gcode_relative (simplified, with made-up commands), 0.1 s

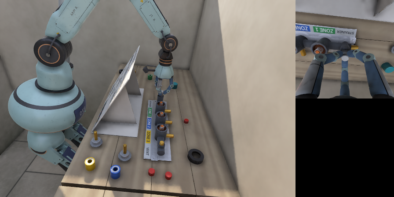R 445 59 86, 0 0 -100, 42 91 0, 14, tips 0 -14 146, 14 8 145, -14 8 146. Base. Camera 370 -713 521, 1 85 -53, 100 4 8

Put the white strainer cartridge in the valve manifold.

G91 G1 X0.4 Y0.0 Z2.1 A0.0 B0.0 C0.0 S17.9
M100 (thumb) 0.0 -2.3 0.0
M100 (index) 1.3 1.1 0.0
M100 (middle) -2.1 2.0 0.0
